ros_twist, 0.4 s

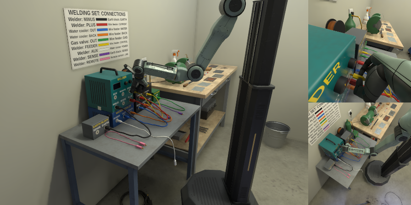R 652 -125 998, 44 -7 -90, -49 -86 -17, 2, tips 22 40 127, 25 69 131, 8 55 75, -14 52 67. Base. Camera 450 1273 1480, 4 -93 -37, -100 -4 0

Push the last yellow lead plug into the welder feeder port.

twist: {linear: {x: 0.008, y: -0.004, z: 0.000}, angular: {x: 0.00, y: -0.02, z: 0.02}}
gripper: {position: 0.000}
thumb: {thumb_x: -0.001, thumb_y: 0.002, thumb_z: -0.001}
index: {index_x: 0.001, index_y: -0.004, index_z: -0.001}
middle: {middle_x: 0.000, middle_y: 0.000, middle_z: 0.000}
ring: {ring_x: 0.000, ring_y: 0.000, ring_z: 0.000}
cmd_vel: {linear: {x: 0.000, y: 0.000}, angular: {z: 0.000}}
